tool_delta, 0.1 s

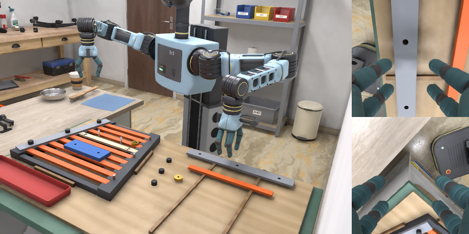R -390 389 1453, 0 100 0, 97 0 25, 60, tips 19 -38 131, 19 38 131, -19 37 131, -19 -38 131. L 199 502 959, 2 100 -1, -51 0 -86, 44, tips 18 30 130, 19 -30 131, -19 -30 131, -19 30 131. Base. Camera 587, 2 38 93, 100 -4 0

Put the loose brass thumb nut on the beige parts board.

R500499500t500500500i500500501m500500500r500500500 L426521491500502502502t500500500i500500500m500500500 B500500500
